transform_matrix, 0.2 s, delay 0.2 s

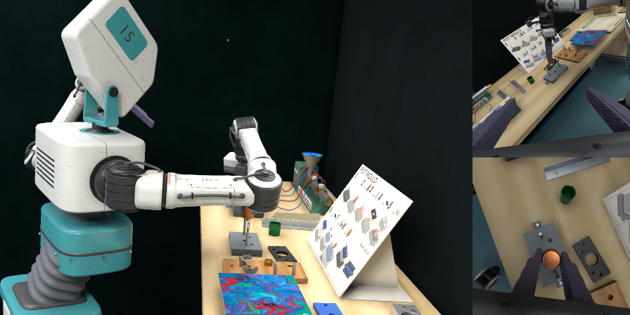R 514 -63 1028, 25 15 -96, 52 -86 0, 33. L 314 342 1199, 42 -77 -48, -91 -35 -22, 128. Base. Camera -412 -1364 1493, 54 82 -19, 84 -54 8
right matrix: 0.819 0.516 0.249 0.514 0.494 -0.856 0.150 -0.063 0.291 0.000 -0.957 1.028; gripper: 0.033
left matrix: -0.002 -0.909 0.417 0.314 -0.526 -0.354 -0.774 0.342 0.851 -0.221 -0.477 1.199; gripper: 0.128
base: 0.000 0.000 0.000

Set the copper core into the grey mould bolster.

right matrix: 0.817 0.519 0.250 0.514 0.495 -0.855 0.154 -0.061 0.294 -0.002 -0.956 0.977; gripper: 0.000
left matrix: -0.002 -0.909 0.417 0.314 -0.526 -0.354 -0.773 0.341 0.850 -0.221 -0.477 1.199
